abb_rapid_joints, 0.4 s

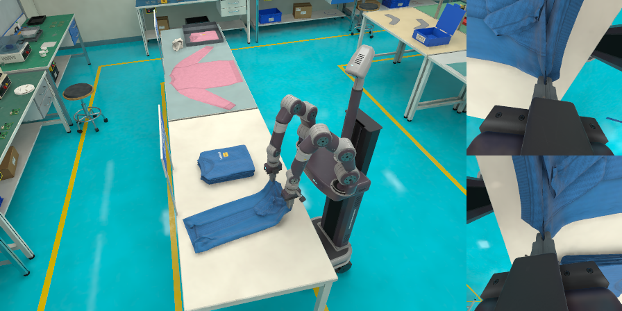R joints -16 12 29 123 0 17 -74, 323 -115 122, -1 0 -100, 100 0 -1, 5. L joints -17 16 23 125 1 15 -73, 327 108 123, 1 -1 -100, -100 -1 -1, 4. Torso joints 720. Base. Camera 980 1123 1536, -24 -71 -66, -93 36 -4
T_ROB_R: MoveAbsJ [-15.9,12.2,28.6,122.8,-0.2,16.6,-74.1], vmax, fine, tool0;
T_ROB_R: g_MoveTo 4.5;
T_ROB_L: MoveAbsJ [-16.8,15.6,23.3,125.4,0.7,15.2,-73.4], vmax, fine, tool0;
T_ROB_L: g_MoveTo 3.9;
Set_torso [720.5];
Set_base [0.0,0.0,0.0];

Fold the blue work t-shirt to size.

T_ROB_R: MoveAbsJ [-13.9,10.8,21.3,116.8,-0.2,29.6,-76.0], vmax, fine, tool0;
T_ROB_R: g_MoveTo 0.0;
T_ROB_L: MoveAbsJ [-14.7,13.2,16.2,119.7,-1.2,28.3,-73.9], vmax, fine, tool0;
T_ROB_L: g_MoveTo 0.0;
